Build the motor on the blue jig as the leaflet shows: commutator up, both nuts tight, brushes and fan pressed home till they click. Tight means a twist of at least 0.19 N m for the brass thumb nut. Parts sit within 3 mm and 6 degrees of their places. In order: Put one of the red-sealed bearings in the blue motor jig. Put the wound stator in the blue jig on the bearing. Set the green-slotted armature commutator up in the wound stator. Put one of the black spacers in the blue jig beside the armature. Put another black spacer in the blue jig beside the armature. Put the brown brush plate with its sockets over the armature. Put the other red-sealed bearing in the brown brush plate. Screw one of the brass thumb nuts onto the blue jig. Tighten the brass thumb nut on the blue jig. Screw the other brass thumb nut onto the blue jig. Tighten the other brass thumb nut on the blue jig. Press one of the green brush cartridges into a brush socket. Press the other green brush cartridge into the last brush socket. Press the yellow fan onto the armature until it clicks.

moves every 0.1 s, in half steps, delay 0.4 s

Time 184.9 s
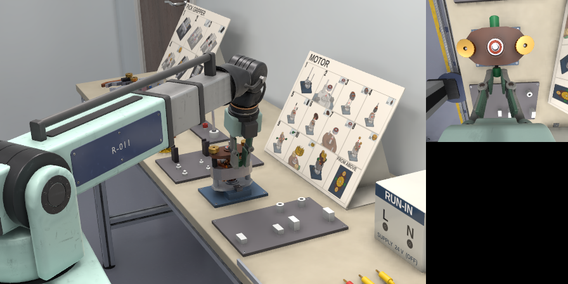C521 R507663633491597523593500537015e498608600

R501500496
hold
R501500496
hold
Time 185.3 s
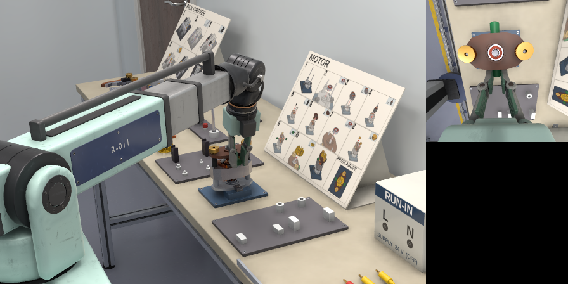C521 R506663635491597522593500537015e497608602

hold
hold
R501500496500498500540
R501500496500498500540
R501500496500500500540
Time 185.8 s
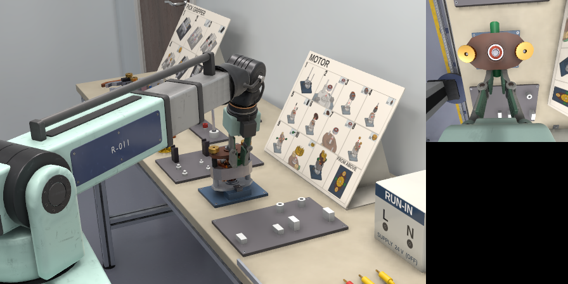C521 R506663635491597523593500537015e498608601

R500500498500500500540
R498500500500500500528
hold
R500500500
hold
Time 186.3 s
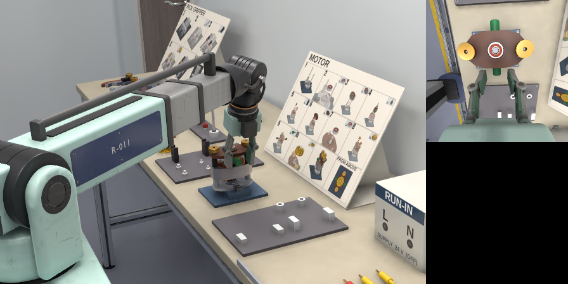C521 R507663634490597523593500538056e498608600

R503490496
R506474485
R504456487
R498440500502498502500
R485436526504496503500
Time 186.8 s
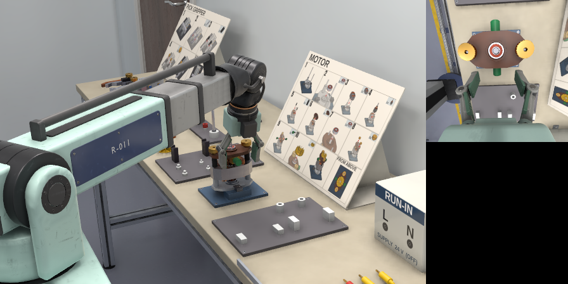C521 R507663634490597523593500538071e498608600

R471442554507494505500
R456456580509490509500
R445470604513488510500
R437482619516486512500
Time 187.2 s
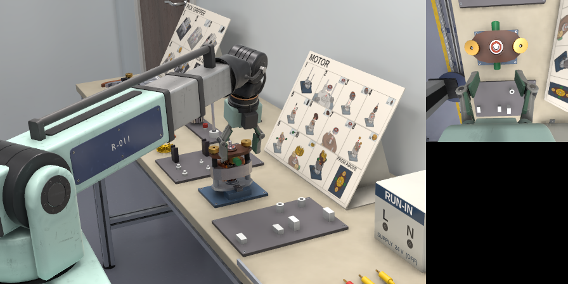C521 R507656633490597524592500538071e498603599

R432490628518484512500
R430494630520482514500
R430498630520482516500
R428498632522482517500
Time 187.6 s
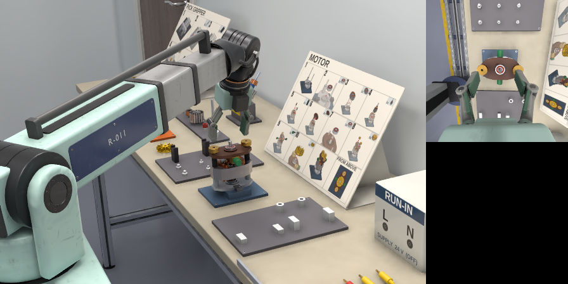C521 R500649646484595528590502543071e496597607

R428498632522480517500
R428498632524480517500
R430498630524480517500
R430498630524480517500
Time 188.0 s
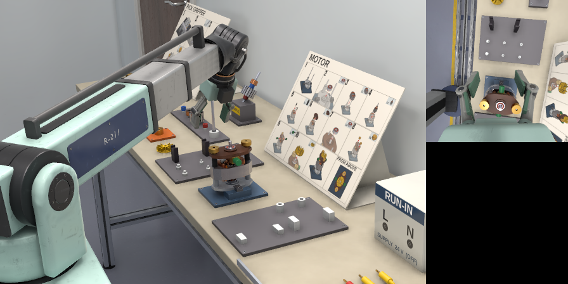C521 R489648666475590536586504552071e492598622

R430500630522480517500
R433504623522482515500
R438510615520484514500
R444522602518486512500
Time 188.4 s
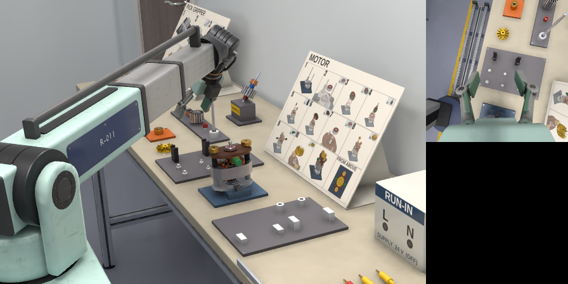C521 R478648687462582543579504561071e489602638

R451538589516486512500
R459556576513488510500
R467570561513490508500
R477584543511490509500
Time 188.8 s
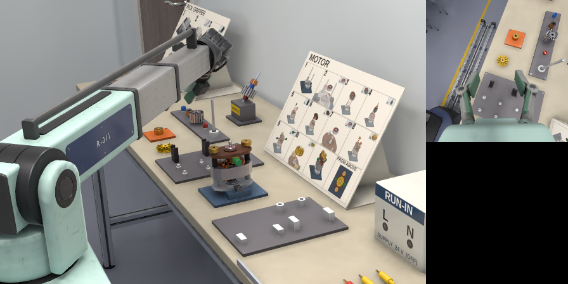C521 R467649707451573547572503569071e486606655

R485600528511490509500
R490600517511492507500
R495586509509494505500
R498562502
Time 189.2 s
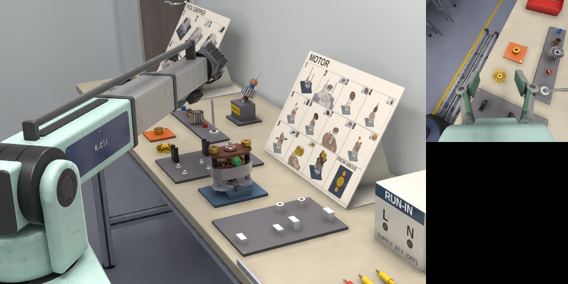C521 R460658719444567549567501574071e484616667

R500536500502498502500
hold
R500506500
hold
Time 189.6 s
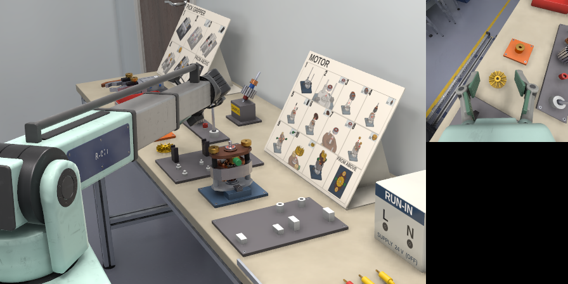C521 R459672722440562550564500577071e485632670

hold
hold
hold
R496518502
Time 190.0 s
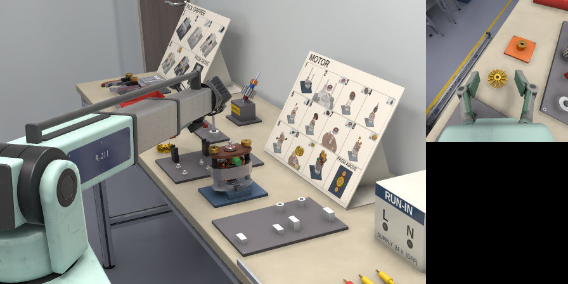C521 R459676722439561550563500578071e485637670

R493534507500498502500
R489546509
R489546509
R491540507
R493532507
R495522505
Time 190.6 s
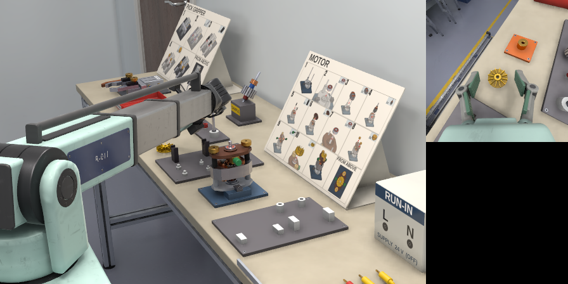C521 R458678722439561550563500578071e485639671

hold
hold
hold
hold
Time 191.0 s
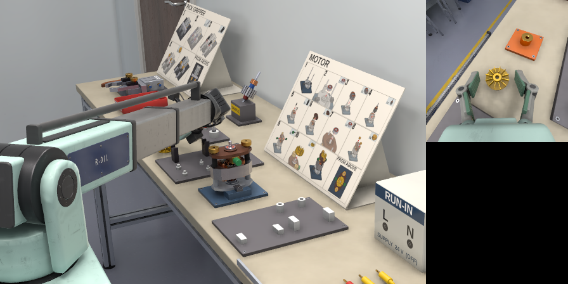C521 R457684723438561550562500578071e484645672

R500500500500500500460
R500500500500500500460
R500500500500500500460
hold
R500500500500500500460
R500500500500500500490
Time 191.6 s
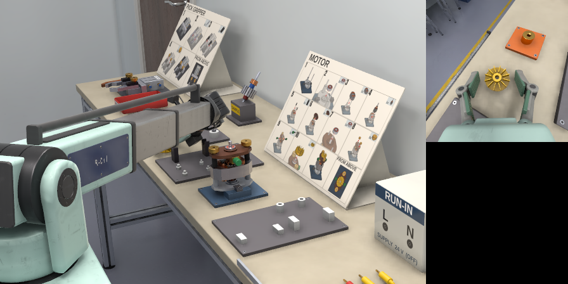C521 R457686724438561550562500578071e484646672

R500490500500500500490
R500472500500502500490
R501448496500506500500
R505424491500512500500
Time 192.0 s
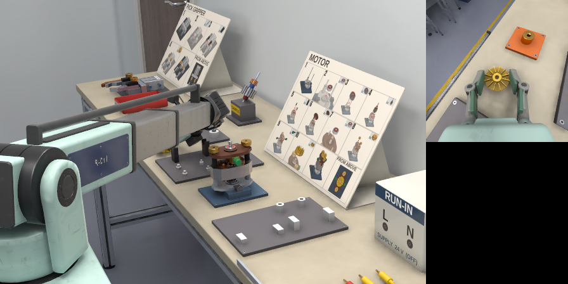C521 R457686724438561550562500578050e484646672

R510410483500518500500
R518402469500524500500
R528408452500530500500
R538418435500534500500
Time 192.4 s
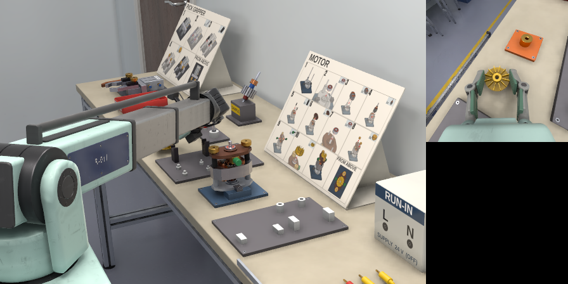C521 R457682724438561550563500577050e484643672

R546432420500538500500
R553446409500542500500
R556460400500544500500
R559468396502548500500
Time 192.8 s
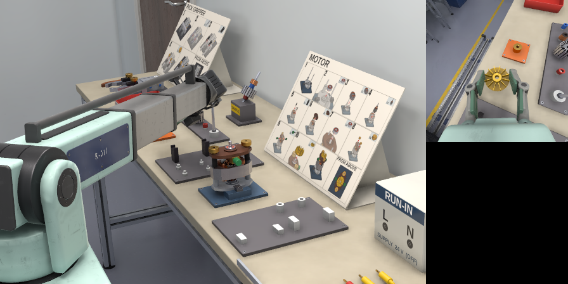C521 R459668720445561557572500570050e482630664

R561472393502550500500
R563474393500552500500
R563476391500550500500
R563476391500550500500
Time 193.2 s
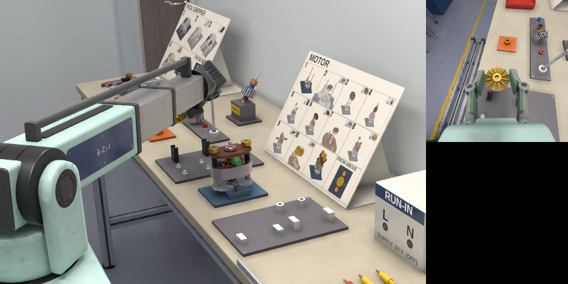C521 R467658706458561567585500552050e481621645

R564476387500550500500
R566476385500552500500
R567474381500552498500
R569474376500550498500
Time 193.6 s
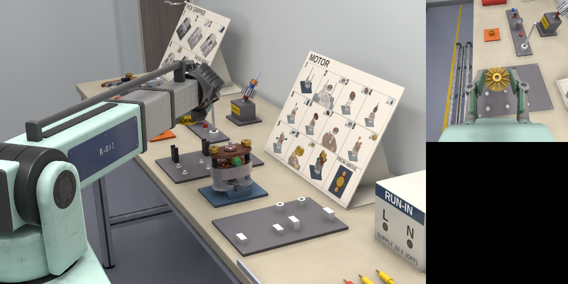C521 R477654689478561576596500527050e479618623

R569478376500546498500
R567484379500540500500
R559496396500532500500
R544510422500524500500
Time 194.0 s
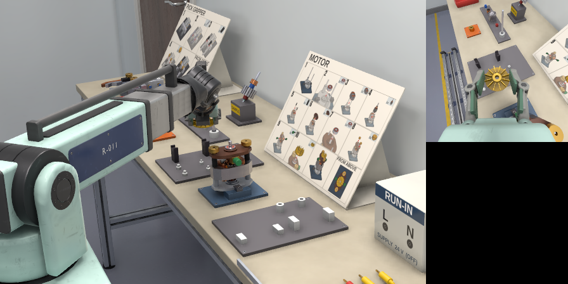C521 R487650671500561579600501499050e476614603

R528516450
R515514474
R508508487498504500500
hold
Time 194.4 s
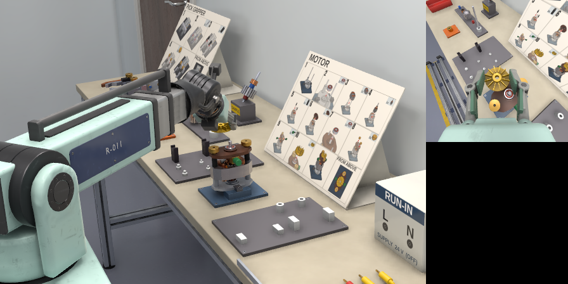C521 R498647652518561577597501477050e475612586

hold
hold
hold
hold
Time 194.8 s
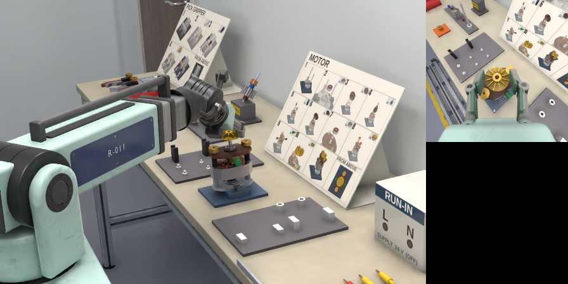C521 R501649645523561576596500470050e475613581

R498504502500500498500
R498510502
R500512502502500498500
R500514500
R500514500
R500516500
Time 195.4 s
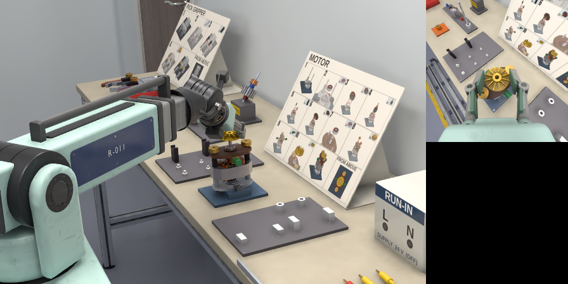C521 R502650645524561575595500470050e475613581

R500516500
R500516500
R500516500
R500516500
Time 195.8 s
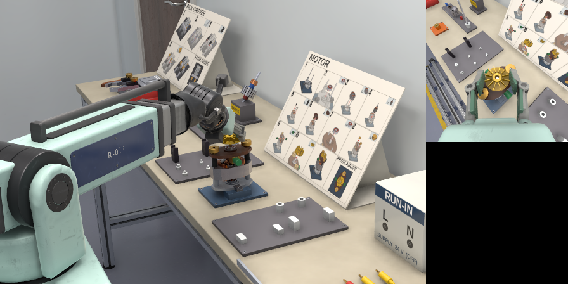C521 R502652645524560576595500470050e475615581

R500512500
hold
R500502500498500500500
R500498502
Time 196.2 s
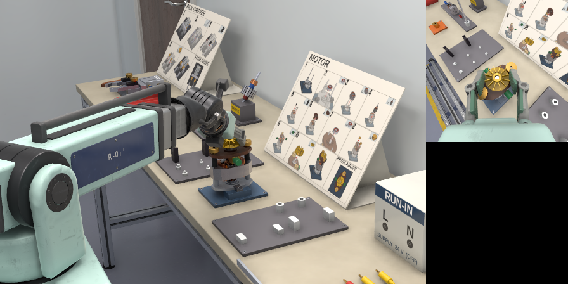C521 R502654645524560576595500470050e475618581

hold
R500496500
hold
hold
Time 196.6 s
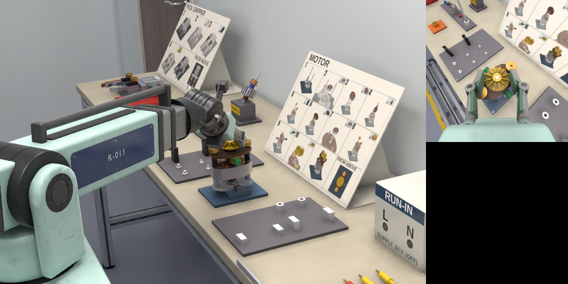C521 R502655645524560576595499470050e475618581

hold
R500498500
R500498500502500500522
hold
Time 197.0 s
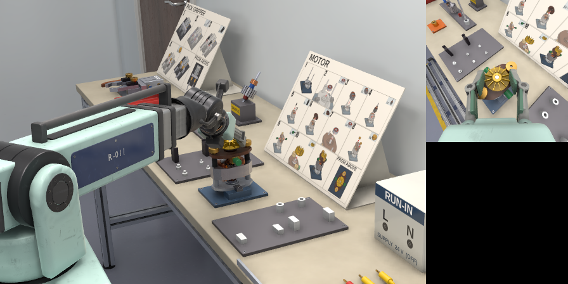C521 R502655645524561575595499470050e475618581

hold
hold
R499492496
R497474492
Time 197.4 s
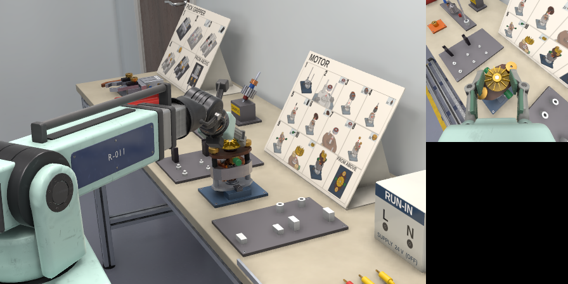C521 R502655645524561576595499470056e475618581

R494452483
R490428469
R487410457
R483396448
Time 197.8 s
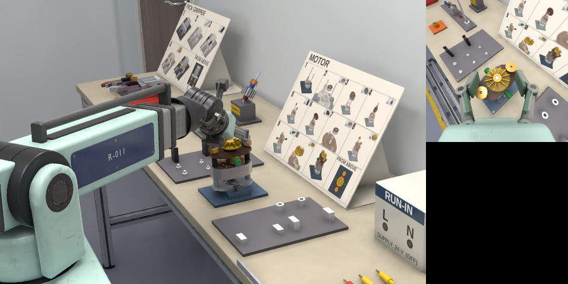C521 R502654645524560576595500470072e475618581

R483398446
R484414454
R488438467
R494462481
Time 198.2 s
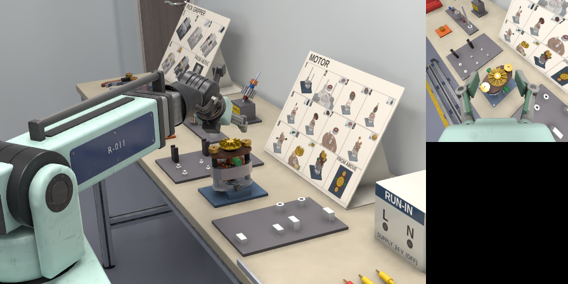C521 R500642640524560576595500470072e474610577

hold
hold
hold
hold
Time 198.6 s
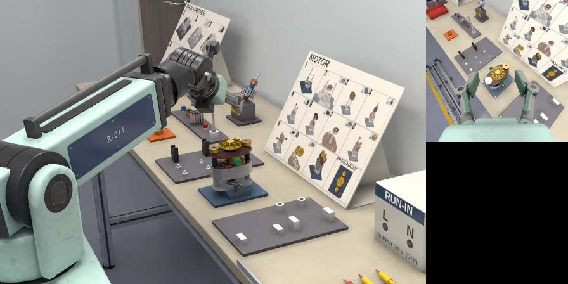C521 R498629633524561576595499470072e471598569

hold
hold
hold
hold
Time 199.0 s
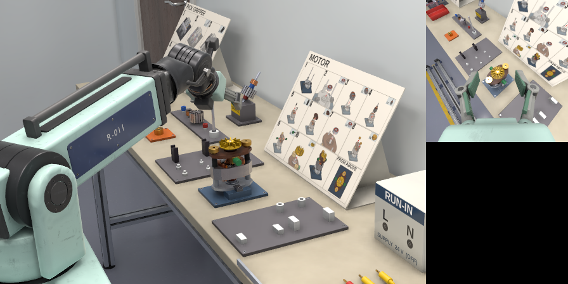C521 R498628632524560576595499470072e470596568

hold
hold
hold
hold
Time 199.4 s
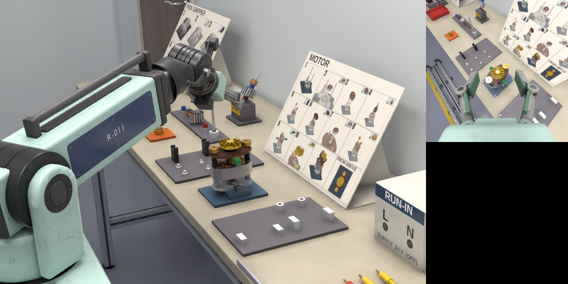C521 R498628632524560576595499470072e470596568

hold
hold
hold
hold
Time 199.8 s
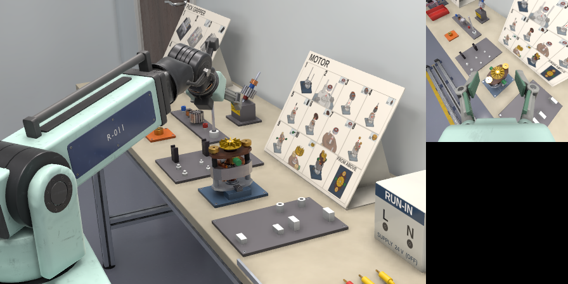C521 R498628632524560576595499470072e470596568

done
